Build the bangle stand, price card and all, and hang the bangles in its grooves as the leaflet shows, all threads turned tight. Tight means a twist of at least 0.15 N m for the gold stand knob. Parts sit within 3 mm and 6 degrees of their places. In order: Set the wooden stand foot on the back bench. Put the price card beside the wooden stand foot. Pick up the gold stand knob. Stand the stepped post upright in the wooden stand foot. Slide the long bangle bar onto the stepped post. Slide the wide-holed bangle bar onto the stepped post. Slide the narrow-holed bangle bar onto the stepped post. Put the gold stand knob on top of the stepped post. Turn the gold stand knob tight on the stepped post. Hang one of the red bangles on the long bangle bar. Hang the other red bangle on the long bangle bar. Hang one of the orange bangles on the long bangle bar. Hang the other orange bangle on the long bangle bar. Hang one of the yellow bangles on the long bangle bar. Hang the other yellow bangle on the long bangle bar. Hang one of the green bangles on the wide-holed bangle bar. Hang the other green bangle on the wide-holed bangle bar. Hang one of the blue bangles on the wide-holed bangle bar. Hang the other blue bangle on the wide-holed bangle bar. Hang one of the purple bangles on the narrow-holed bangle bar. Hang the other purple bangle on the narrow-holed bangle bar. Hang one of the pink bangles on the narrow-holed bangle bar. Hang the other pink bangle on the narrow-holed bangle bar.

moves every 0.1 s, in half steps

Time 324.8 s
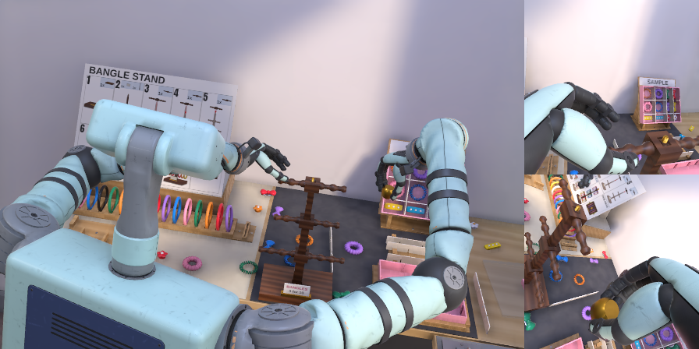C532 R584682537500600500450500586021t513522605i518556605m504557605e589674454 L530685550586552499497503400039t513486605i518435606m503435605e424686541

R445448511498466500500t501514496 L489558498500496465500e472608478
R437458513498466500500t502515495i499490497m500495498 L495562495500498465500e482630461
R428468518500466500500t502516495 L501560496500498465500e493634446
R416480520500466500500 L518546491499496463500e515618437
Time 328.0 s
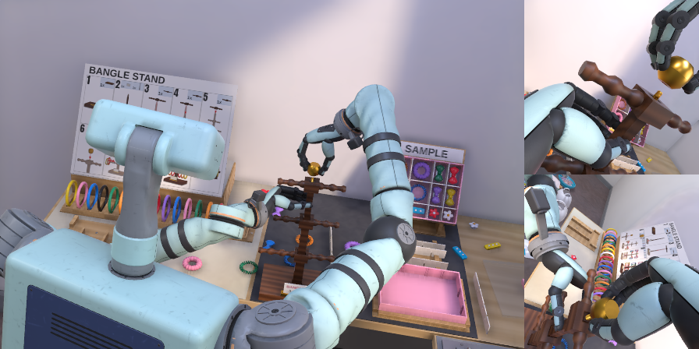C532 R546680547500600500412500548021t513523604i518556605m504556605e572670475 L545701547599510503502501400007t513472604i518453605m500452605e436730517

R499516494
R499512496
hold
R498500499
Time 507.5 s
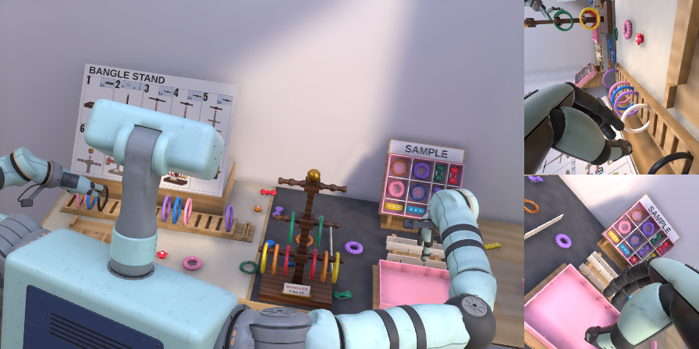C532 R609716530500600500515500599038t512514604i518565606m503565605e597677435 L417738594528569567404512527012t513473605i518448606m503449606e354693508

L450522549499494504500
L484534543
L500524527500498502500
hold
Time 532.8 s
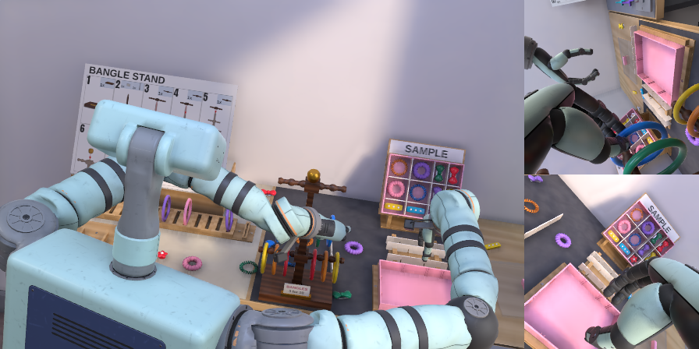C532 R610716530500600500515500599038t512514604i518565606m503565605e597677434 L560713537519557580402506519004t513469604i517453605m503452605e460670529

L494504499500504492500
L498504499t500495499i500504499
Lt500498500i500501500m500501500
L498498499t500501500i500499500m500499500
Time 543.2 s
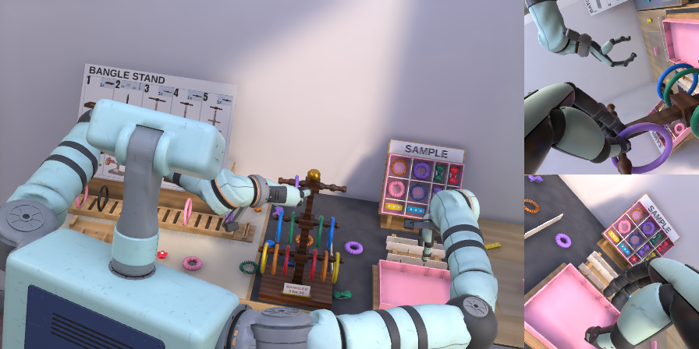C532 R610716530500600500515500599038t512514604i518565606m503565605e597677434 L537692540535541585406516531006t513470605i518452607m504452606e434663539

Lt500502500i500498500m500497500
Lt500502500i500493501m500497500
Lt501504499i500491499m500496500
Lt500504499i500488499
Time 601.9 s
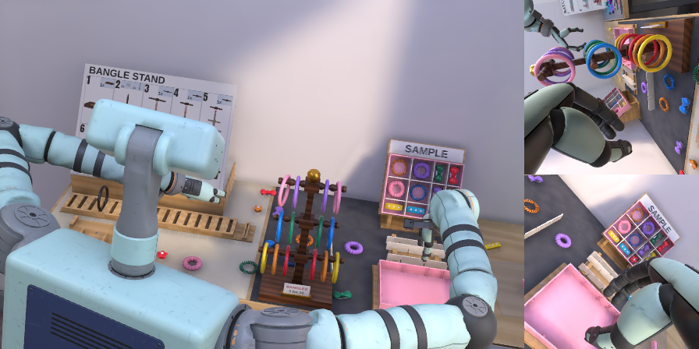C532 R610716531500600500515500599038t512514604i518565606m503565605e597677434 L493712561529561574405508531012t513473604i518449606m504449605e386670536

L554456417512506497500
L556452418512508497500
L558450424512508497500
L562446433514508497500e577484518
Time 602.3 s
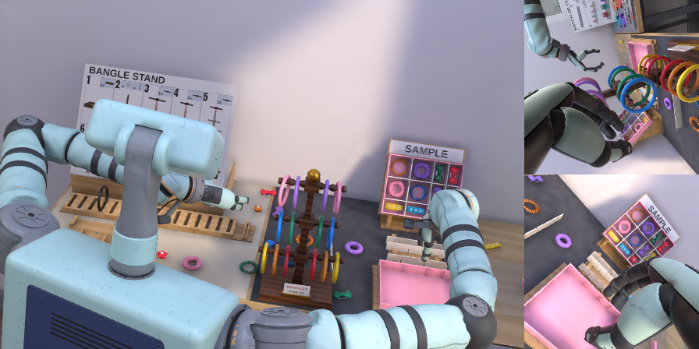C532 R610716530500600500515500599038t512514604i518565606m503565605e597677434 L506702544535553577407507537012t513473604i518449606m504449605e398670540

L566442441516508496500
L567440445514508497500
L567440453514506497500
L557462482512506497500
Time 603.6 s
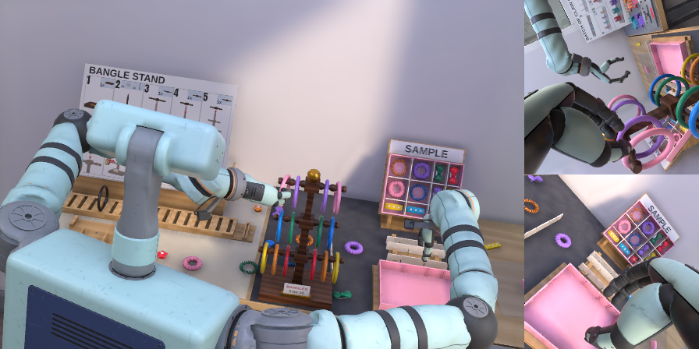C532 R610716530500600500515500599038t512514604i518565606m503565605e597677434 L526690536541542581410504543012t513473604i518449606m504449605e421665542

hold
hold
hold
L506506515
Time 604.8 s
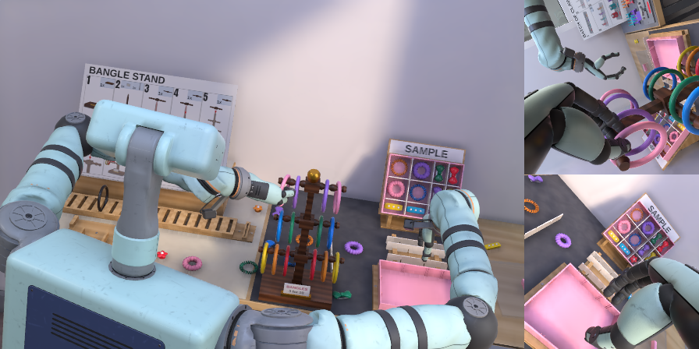C532 R610716530500600500515500599038t512514604i518565606m503565605e597677434 L529692541541542581410504543007t513471605i518451606m504450606e422667542

Lt500495500i500507500m500506500
Lt500498499i500503499m500501499
Lt501494498i499505498m500502499
Lt501490496i499505497
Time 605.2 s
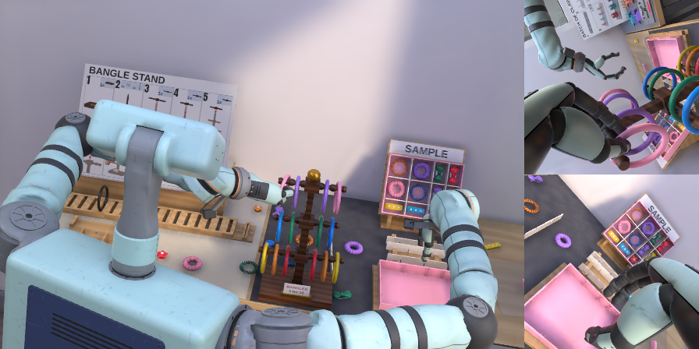C532 R610716530500600500515500599038t512514604i518565606m503565605e597677434 L529692541541542581410504543005t512471605i518454606m504453606e422667542

Lt501491497m500502499
L498494499i500506498m500503499
L498490499
L498488499500498500500
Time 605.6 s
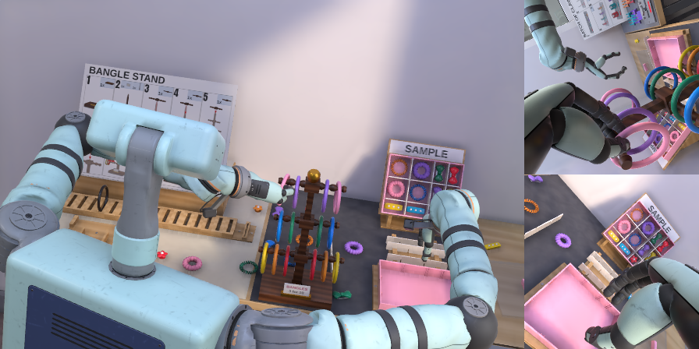C532 R610716530500600500515500599038t512514604i518565606m503565605e597677434 L529691541541542581410504543004t513470604i518454606m503452606e422667542

L501490498500488500500e520492497
L505494495500476500500e544494493
L509496494500470500500
L509496494500470500500
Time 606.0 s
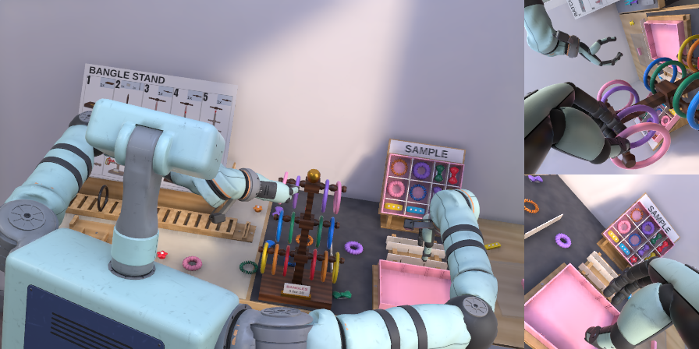C532 R610716530500600500515500599038t512514604i518565606m503565605e597677434 L530690540528542586404504529004t513470604i518454606m503453606e429665541

L503496495500482500500
hold
hold
hold
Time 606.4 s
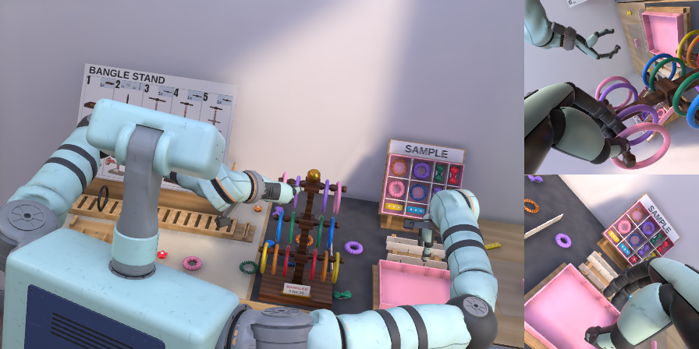C532 R610716530500600500515500599038t512514604i518565606m503565605e597677434 L530690540521542588402504521004t513470604i518454606m503453606e433665540

hold
L497498497500504490500
L497500497500508482500
L496502499499506488500
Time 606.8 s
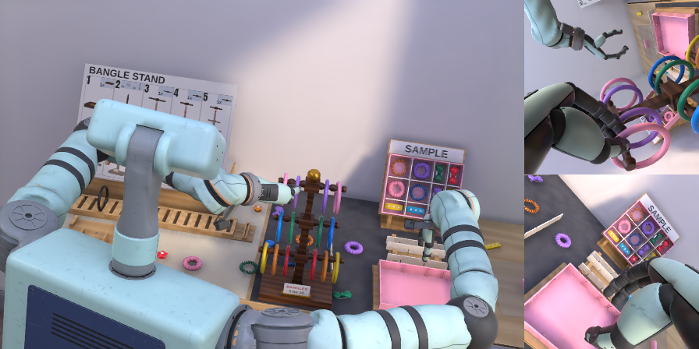C532 R610716530500600500515500599038t512514604i518565606m503565605e597677434 L531691540527541587404512525004t513470604i518454606m503453606e431668541

L496504501t501494499i499505499m500502499
Lt500498500i500502500m500501500
Lt500501500i500499500m500499500
Lm500498500
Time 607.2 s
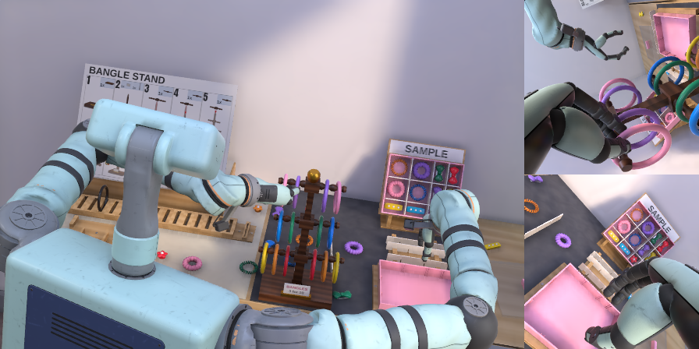C532 R610716530500600500515500599038t512514604i518565606m503565605e597677434 L531692540528541587404512525006t512471605i518453606m503452606e430670541

Lt500502499i500498499
Lt500502500i500497500m500497500
Lt500503500i500497500m500497500
Lt500501500i500496500
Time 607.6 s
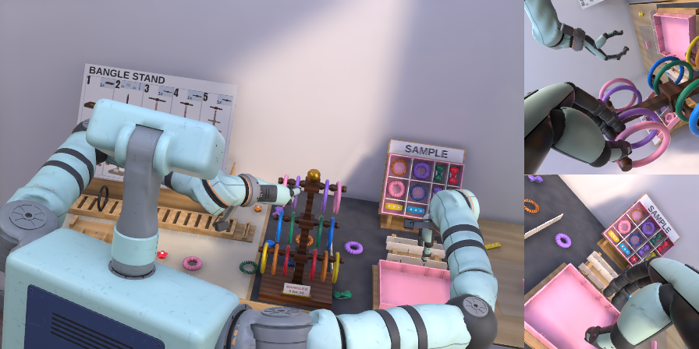C532 R610716530500600500515500599038t512514604i518565606m503565605e597677434 L531692540528541587404512525012t512474605i518450606m503449606e430670541

hold
Li500499500
Lt500499500
hold
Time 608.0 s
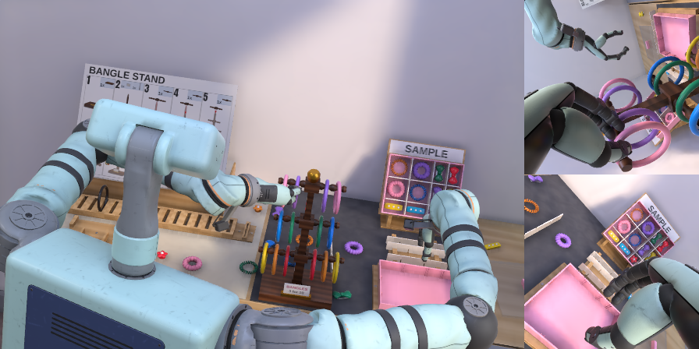C532 R610716530500600500515500599038t512514604i518565606m503565605e597677434 L531692540528541587404512525012t512473605i518448606m503448606e430670541

Lm500501499
hold
hold
hold
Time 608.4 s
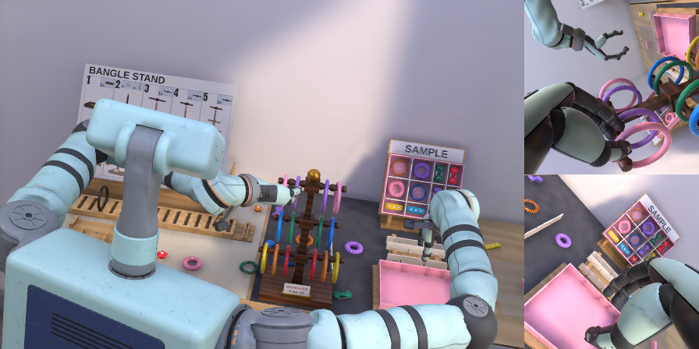C532 R610716530500600500515500599038t512514604i518565606m503565605e597677434 L531692540528541587404512525011t512473605i518448606m503449605e430670541

hold
L497496495
L494486475
L488482460i500500499m500499500
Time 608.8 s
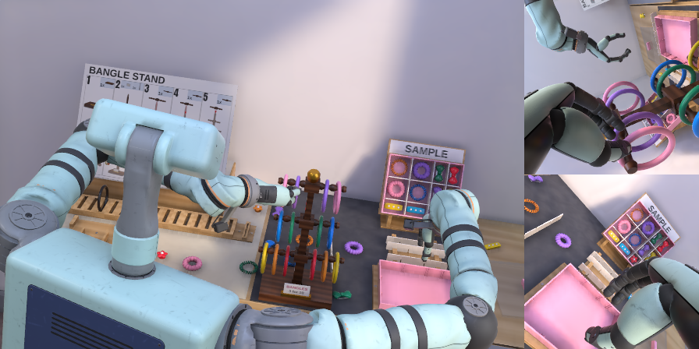C532 R610716530500600500515500599038t512514604i518565606m503565605e597677434 L530690537528541587404513525011t512473605i518448606m503449605e431669541

L464500478494500501500
L438524509490500502500e438506509
L426540533486502503500
L427546547487502505500
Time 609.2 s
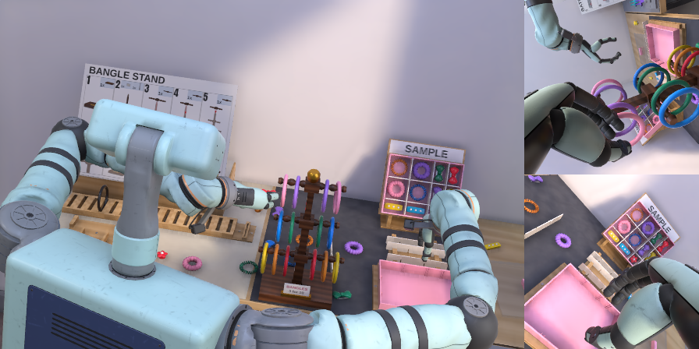C532 R610716530500600500515500599038t512514604i518565606m503565605e597677434 L517697540528548583404512525012t512473605i518448605m503448605e420670542

L434546557489500505500
L439544562489500505500
L442540566489500505500
L442540568488500503500
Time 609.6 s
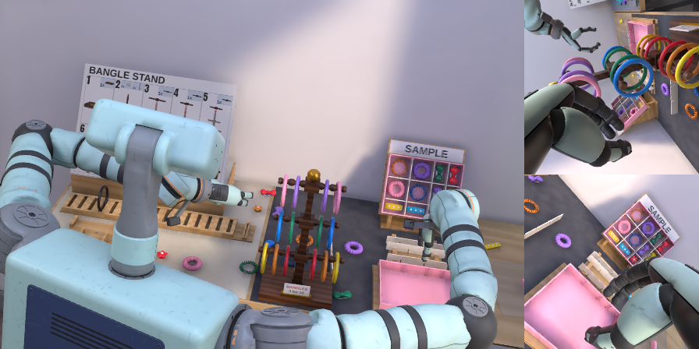C532 R610716530500600500515500599038t512514604i518565606m503565605e597677434 L505707554526556579404511525012t512473605i518448605m503448605e401673541

L443540570490500502500e445496485
L443540570491500504500e453492485
L445538569491500504500
L445538569490500502500
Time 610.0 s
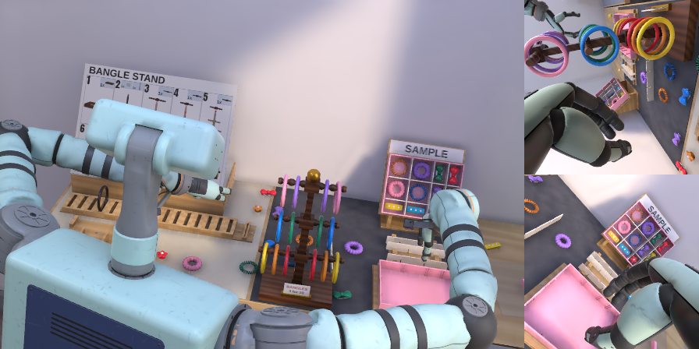C532 R610716530500600500515500599038t512514604i518565606m503565605e597677434 L494715568525561575403510524012t512473605i518448605m503448605e389672537

L444540567488500503500
L444540567489500505500
L447540569491500504500
L450536564491500504500
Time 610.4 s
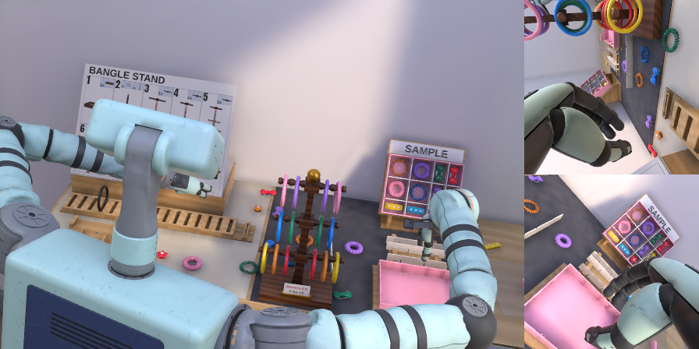C532 R610716530500600500515500599038t512514604i518565606m503565605e597677434 L481727585523569569403509524012t512473605i518448605m503448605e386669535

L468520537
L490502509
L498498499500500500500
hold
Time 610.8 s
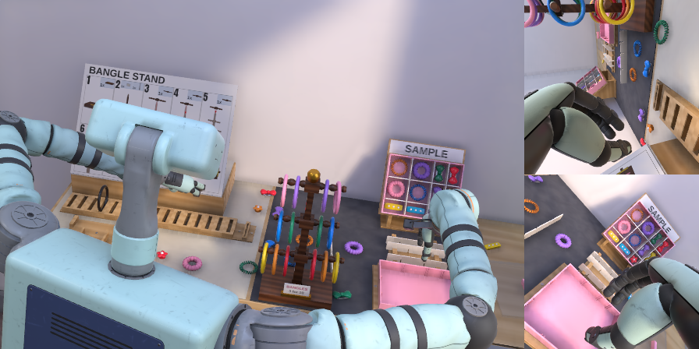C532 R610716530500600500515500599038t512514604i518565606m503565605e597677434 L478728589523570568403509524012t512473605i518448605m503448605e387666536

hold
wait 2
L501496496
hold
L501498496
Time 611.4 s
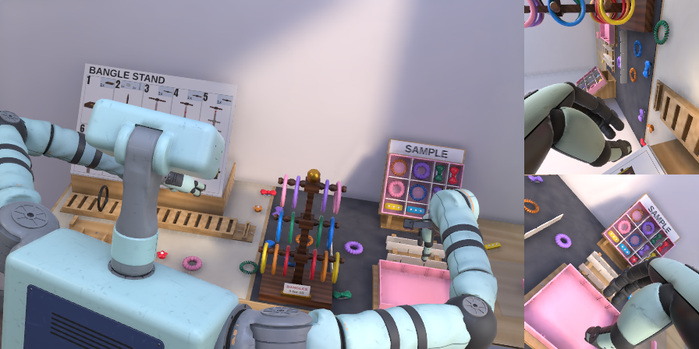C532 R610716530500600500515500599038t512514604i518565606m503565605e597677434 L478728588523570568403509524012t512473605i518448605m503448605e387666536

hold
hold
hold
hold
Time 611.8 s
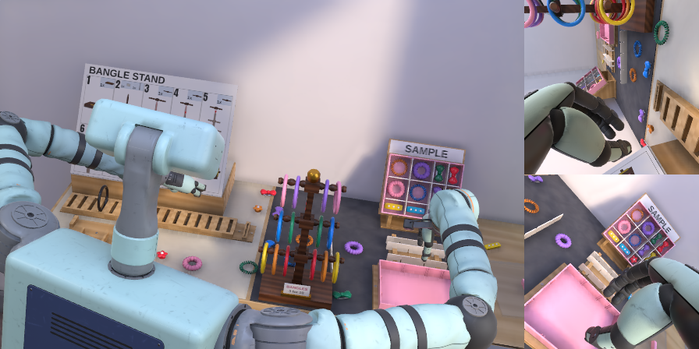C532 R610716530500600500515500599038t512514604i518565606m503565605e597677434 L479728588523570568403509524012t512473605i518448605m503448605e387666536

hold
hold
hold
hold
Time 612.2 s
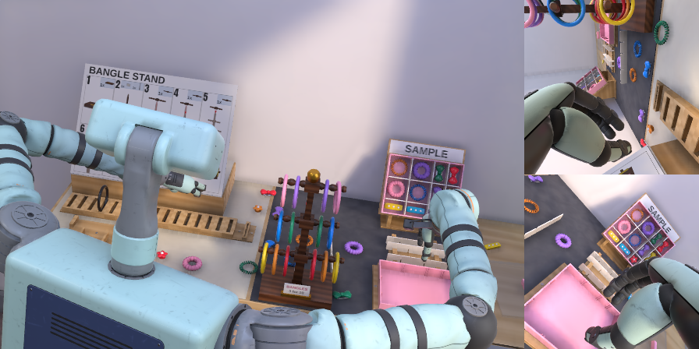C532 R610716530500600500515500599038t512514604i518565606m503565605e597677434 L479728588523570568403509524012t512473605i518448605m503448605e387667536

done
